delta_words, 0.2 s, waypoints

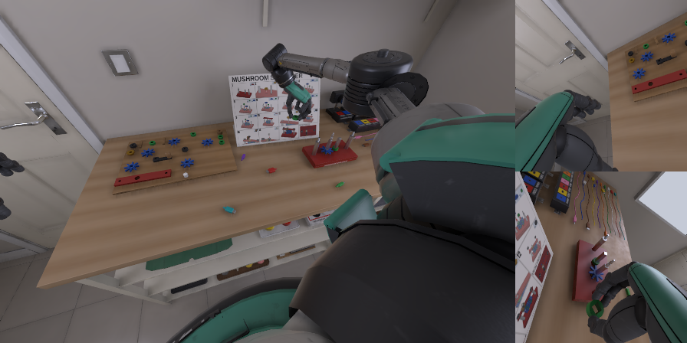R 160 352 626, -1 100 -1, 99 1 -15, 19, tips 15 29 124, 24 64 125, 6 63 125, -10 43 56, -22 41 51. L -436 250 182, 0 100 0, 60 0 -80, 96, tips 15 12 123, 21 -106 124, 4 -106 125, -13 -107 122, -28 -104 102. Base. Head -37 46. Camera 529, 1 74 67, 100 -2 0

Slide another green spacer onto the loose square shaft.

R left 1 up 1 near 2 tipaway 0 close 15t501508498i499494498m500497499r500500500l501500500 L left 1 near 2 tipaway 0 B487468445 E500499
